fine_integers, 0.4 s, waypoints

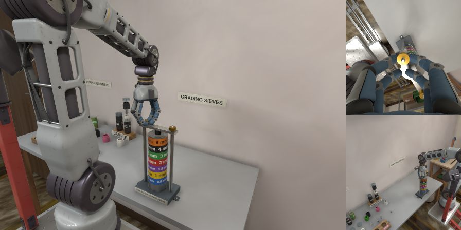R 598 36 321, 0 0 -100, 90 -44 0, 22, tips 18 -19 147, 18 19 147, -18 12 144, -18 -11 144. Base. Camera 6 -414 599, 83 46 -32, 49 -87 3
59794,3583,32135,-26628,-16624,45,2155,1781,-1878,14673,1842,1877,14689,-1842,1159,14446,-1842,-1110,14427,0,0,0

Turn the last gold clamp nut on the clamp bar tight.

58756,4999,32173,-31291,-2524,38,688,1887,-1113,14467,1742,786,14292,-1842,986,14361,-1842,-949,14343,-3,11,4
